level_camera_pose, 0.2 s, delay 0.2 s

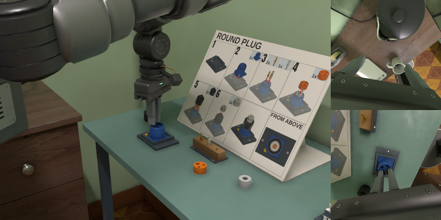R -40 438 978, 0 100 0, -52 0 -85, 13. L -650 226 1140, 0 100 0, 91 0 -42, 110. Base. Camera 502, -1 39 92, 100 2 0
R490609494500600500448500415013 L338556535500600500591500458110 B500500500

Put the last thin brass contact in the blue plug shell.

R493605493500600500448500415013
